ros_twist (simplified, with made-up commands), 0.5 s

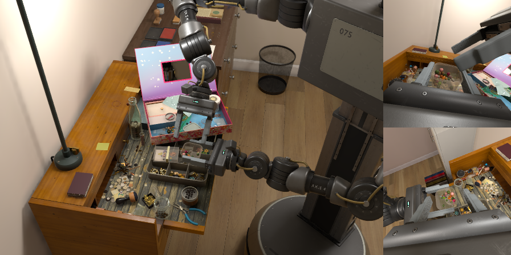R 474 -295 1003, 63 35 -69, 46 -89 -3, 76. L 484 -284 958, 48 -88 -4, -88 -48 0, 61. Camera 1059 330 1848, -50 -53 -69, -73 69 0

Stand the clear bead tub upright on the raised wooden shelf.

right_twist: {linear: {x: 0.016, y: 0.029, z: -0.005}, angular: {x: 0.00, y: -0.10, z: 0.02}}
right_gripper: {position: 0.076}
left_twist: {linear: {x: 0.000, y: 0.000, z: 0.000}, angular: {x: 0.00, y: 0.00, z: 0.00}}
left_gripper: {position: 0.052}
